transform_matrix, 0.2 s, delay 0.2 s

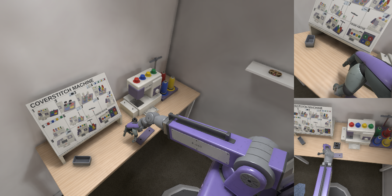R 611 43 77, -5 35 -93, 100 3 -4, 35, tips 15 10 122, 15 85 123, 6 37 87, -8 32 78, -18 32 70. Base. Camera 233 463 921, 41 -63 -66, -79 -61 8
matrix: -0.016 0.998 -0.054 0.611 0.936 0.034 0.351 0.043 0.352 -0.045 -0.935 0.077; gripper: 0.035; thumb: 0.015 0.010 0.122; index: 0.015 0.085 0.123; middle: 0.006 0.037 0.087; ring: -0.008 0.032 0.078; little: -0.018 0.032 0.070
base: 0.000 0.000 0.000

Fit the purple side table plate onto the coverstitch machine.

matrix: 0.001 1.000 -0.006 0.582 0.807 0.002 0.590 -0.056 0.590 -0.005 -0.807 0.073; middle: 0.006 0.036 0.086; little: -0.018 0.032 0.071
